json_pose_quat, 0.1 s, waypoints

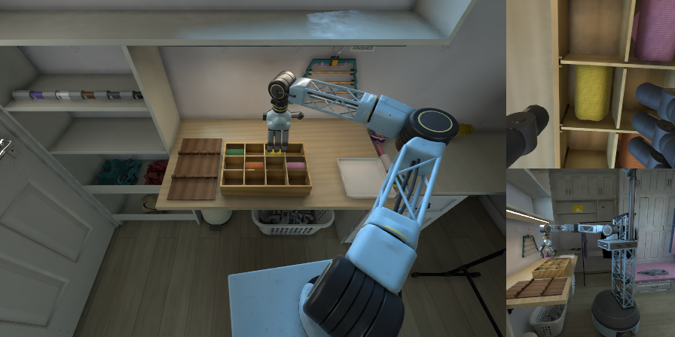R 749 -18 137, 2 1 -100, -99 14 -2, 81, tips 0 -53 176, 30 51 178, 0 51 178, -30 51 178. Base. Camera 16 192 879, 62 -9 -78, -14 -99 0
{"arm": {"position": [0.749, -0.018, 0.137], "rotation": [0.011, -0.654, 0.757, -0.004], "gripper": 0.081, "thumb": [0.000, -0.053, 0.176], "index": [0.030, 0.051, 0.178], "middle": [0.000, 0.051, 0.178], "ring": [-0.030, 0.051, 0.178]}, "base": [0.000, 0.000, 0.000]}

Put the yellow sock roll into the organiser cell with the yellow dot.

{"arm": {"position": [0.695, -0.016, 0.211], "rotation": [0.146, -0.641, 0.743, -0.128], "index": [0.030, 0.051, 0.179]}, "base": [0.000, 0.000, 0.001]}
